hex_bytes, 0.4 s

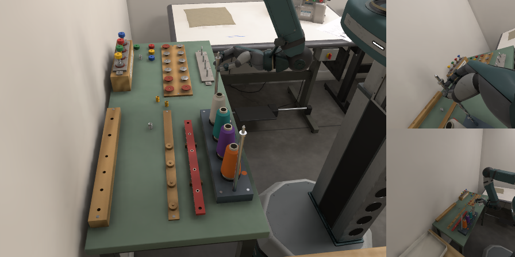R 79 478 815, -87 23 -43, -44 -1 90, 5, tips 14 36 124, 22 57 123, 4 55 121. Base. Camera 1513, 0 67 74, 100 0 0

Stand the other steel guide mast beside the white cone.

800800800800800800DA080177980B8068608107F7865812800800800
